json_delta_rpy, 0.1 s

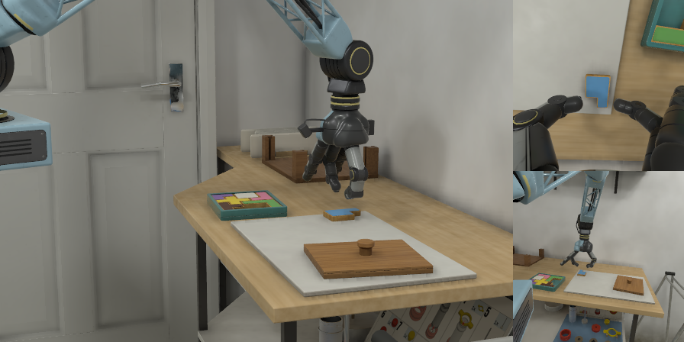R 736 -280 63, 0 2 -100, 27 96 2, 49, tips 0 -37 159, 30 125 157, 0 35 161, -30 124 157. Camera -337 -1555 438, 55 81 -19, 83 -56 -1

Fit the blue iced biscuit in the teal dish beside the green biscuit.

{"arm": {"position": {"x": 0.1, "y": -0.3, "z": -3.9}}}
